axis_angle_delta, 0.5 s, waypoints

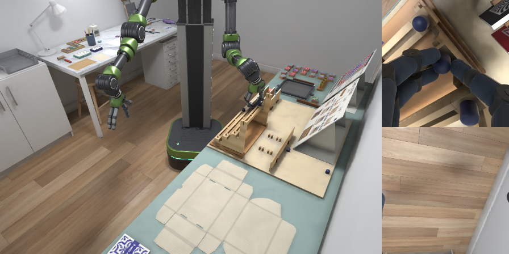R 691 -326 137, 19 -3 -98, 96 -22 19, 126, tips 0 -75 146, 12 74 147, -12 74 147. L 488 368 128, 2 -7 -100, -26 96 -7, 10, tips 0 14 145, 12 -14 147, -12 -14 147. Base. Camera 1711 167 914, -78 -10 -61, -10 99 -3

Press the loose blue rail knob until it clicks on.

right position: 0.0 0.0 0.0
left position: 0.0 0.0 0.0; rotation: 0.75 0.66 0.04 0.7; gripper: 2.6; thumb: 0.0 0.8 0.0; index: 0.0 -0.7 0.0; middle: 0.0 -0.8 0.0
base: 0.0 0.0 0.0
